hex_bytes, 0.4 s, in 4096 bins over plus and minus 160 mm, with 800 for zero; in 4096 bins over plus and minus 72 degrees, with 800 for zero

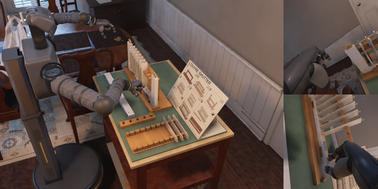R -24 1064 1330, 48 88 2, 35 -21 92, 6, tips 15 32 124, 16 61 125, 6 44 74, -10 41 66, -21 39 59. L -237 866 1766, 31 94 15, -84 35 -41, 43, tips 15 -7 124, 15 -86 125, 6 -43 74, -10 -40 66, -22 -39 59. Base. Camera 1191, -1 63 78, 100 1 0

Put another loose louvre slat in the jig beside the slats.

5836079688AC900959F0A8008008008008008008008008008008008008008008008008008008008008008CF800800800800800800800800800800800800800800800800800800
